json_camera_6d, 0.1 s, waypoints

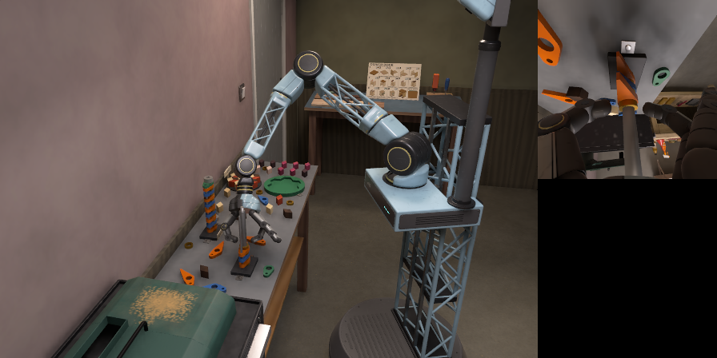R -90 230 1660, 0 99 -13, 98 -3 -22, 47, tips 0 -37 158, 30 121 161, 0 34 160, -30 124 157. Base. Camera 1017, -2 -90 -43
{"arm": {"position": [-0.090, 0.230, 1.660], "rotation": [0.220, 0.130, 0.967, 0.975, -0.029, -0.218], "gripper": 0.047, "thumb": [0.000, -0.037, 0.158], "index": [0.030, 0.121, 0.161], "middle": [0.000, 0.034, 0.160], "ring": [-0.030, 0.124, 0.157]}, "base": [0.000, 0.000, 0.000]}

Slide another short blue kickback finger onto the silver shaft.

{"arm": {"position": [-0.090, 0.218, 1.684], "rotation": [0.244, 0.095, 0.965, 0.970, -0.004, -0.244], "gripper": 0.048, "thumb": [0.000, -0.036, 0.159], "index": [0.030, 0.124, 0.158], "middle": [0.000, 0.034, 0.160], "ring": [-0.030, 0.124, 0.158]}, "base": [0.000, 0.000, 0.000]}
